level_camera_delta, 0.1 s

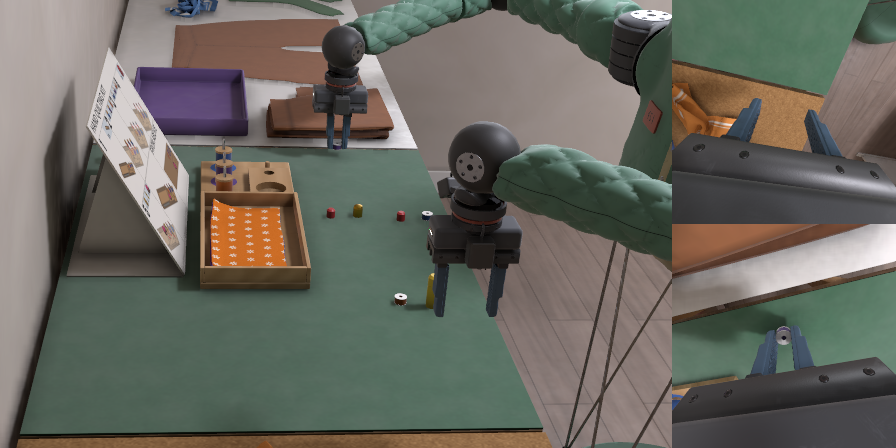R 54 860 2221, 0 100 0, 99 0 10, 19. L 211 709 1271, 0 100 0, 99 0 11, 59. Camera 891, 3 43 90, 100 -6 0

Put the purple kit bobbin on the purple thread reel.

R499471500500500500494 L500500500500500500500
